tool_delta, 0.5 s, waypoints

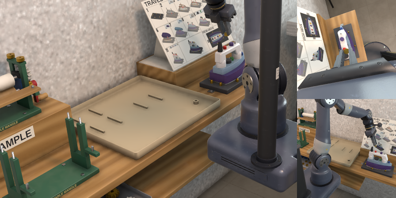R 252 618 1829, 28 91 31, 75 0 -66, 16. Base. Camera 850, -3 44 90, 100 8 0

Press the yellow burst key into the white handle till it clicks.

R563487558499500502491 B500500500
